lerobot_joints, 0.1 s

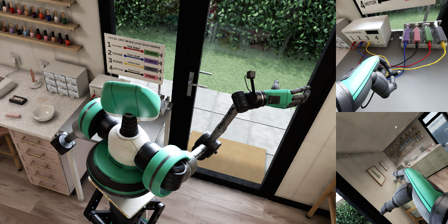R joints 73 -6 16 118 -33 -82 59, 486 -396 705, 100 0 -5, 1 -98 22, 96, tips 15 -12 123, 21 106 124, 4 106 125, -13 107 122, -28 104 102. L joints -31 32 30 121 28 -64 63, 358 458 63, 27 -30 -92, -55 -83 11, 0, tips 18 -36 105, 19 -57 107, 7 -46 62, -10 -43 55, -22 -42 51. Torso joints 331. Base. Camera -505 -614 1294, 59 48 -65, 67 -74 6
{"right_j1.pos": 73.3, "right_j2.pos": -6.2, "right_j3.pos": 16.5, "right_j4.pos": 118.5, "right_j5.pos": -32.7, "right_j6.pos": -81.6, "right_j7.pos": 58.9, "right_grip.pos": 100, "right_thumb_x.pos": 14.9, "right_thumb_y.pos": -12.0, "right_thumb_z.pos": 123.1, "right_index_x.pos": 21.1, "right_index_y.pos": 105.6, "right_index_z.pos": 124.2, "right_middle_x.pos": 3.9, "right_middle_y.pos": 106.3, "right_middle_z.pos": 125.3, "right_ring_x.pos": -12.5, "right_ring_y.pos": 106.7, "right_ring_z.pos": 121.6, "right_little_x.pos": -28.1, "right_little_y.pos": 104.4, "right_little_z.pos": 102.2, "left_j1.pos": -31.1, "left_j2.pos": 32.1, "left_j3.pos": 30.0, "left_j4.pos": 121.5, "left_j5.pos": 27.9, "left_j6.pos": -63.7, "left_j7.pos": 62.8, "left_grip.pos": 0, "left_thumb_x.pos": 18.1, "left_thumb_y.pos": -36.3, "left_thumb_z.pos": 105.3, "left_index_x.pos": 18.5, "left_index_y.pos": -57.0, "left_index_z.pos": 107.1, "left_middle_x.pos": 6.6, "left_middle_y.pos": -45.6, "left_middle_z.pos": 62.0, "left_ring_x.pos": -10.0, "left_ring_y.pos": -43.2, "left_ring_z.pos": 55.2, "left_little_x.pos": -22.5, "left_little_y.pos": -42.3, "left_little_z.pos": 50.7, "t1.pos": 331.4, "forward.pos": 0.0, "left.pos": 0.0, "turn_left.pos": 0.0}

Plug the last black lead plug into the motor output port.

{"right_j1.pos": 73.3, "right_j2.pos": -6.2, "right_j3.pos": 16.5, "right_j4.pos": 118.5, "right_j5.pos": -32.7, "right_j6.pos": -81.5, "right_j7.pos": 58.9, "right_grip.pos": 100, "right_thumb_x.pos": 14.9, "right_thumb_y.pos": -12.0, "right_thumb_z.pos": 123.1, "right_index_x.pos": 21.1, "right_index_y.pos": 105.6, "right_index_z.pos": 124.3, "right_middle_x.pos": 3.9, "right_middle_y.pos": 106.3, "right_middle_z.pos": 125.3, "right_ring_x.pos": -12.6, "right_ring_y.pos": 106.7, "right_ring_z.pos": 121.6, "right_little_x.pos": -28.1, "right_little_y.pos": 104.3, "right_little_z.pos": 102.2, "left_j1.pos": -23.8, "left_j2.pos": 31.6, "left_j3.pos": 30.0, "left_j4.pos": 115.5, "left_j5.pos": 21.0, "left_j6.pos": -69.9, "left_j7.pos": 72.3, "left_grip.pos": 0, "left_thumb_x.pos": 21.6, "left_thumb_y.pos": -57.0, "left_thumb_z.pos": 91.7, "left_index_x.pos": 23.0, "left_index_y.pos": -37.1, "left_index_z.pos": 92.2, "left_middle_x.pos": 6.7, "left_middle_y.pos": -45.6, "left_middle_z.pos": 62.1, "left_ring_x.pos": -10.3, "left_ring_y.pos": -43.0, "left_ring_z.pos": 54.4, "left_little_x.pos": -22.2, "left_little_y.pos": -42.3, "left_little_z.pos": 50.9, "t1.pos": 331.4, "forward.pos": 0.0, "left.pos": 0.0, "turn_left.pos": 0.0}
